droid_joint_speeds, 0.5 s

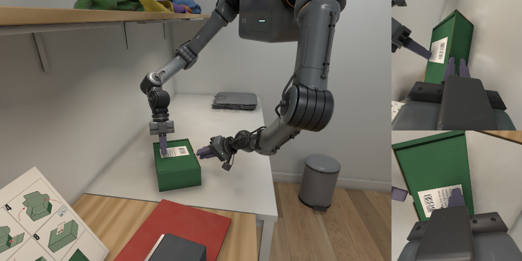R joints 39 19 -65 76 -60 -31 33, 447 -9 97, 4 34 -94, 100 -6 3, 0. L joints 28 34 -117 94 49 -17 -26, 299 22 73, 64 -61 -47, -58 3 -82, 13. Torso joints 694. Base. Camera 553 844 582, -25 -87 -42, -96 28 -3

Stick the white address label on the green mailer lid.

[-0.11, 0.08, -0.02, 0.24, 0.03, -0.10, 0.09, 1.00, -0.02, -0.03, 0.01, -0.09, -0.01, 0.04, 0.04, 0.86, 0.000, 0.000, 0.000, 0.000]
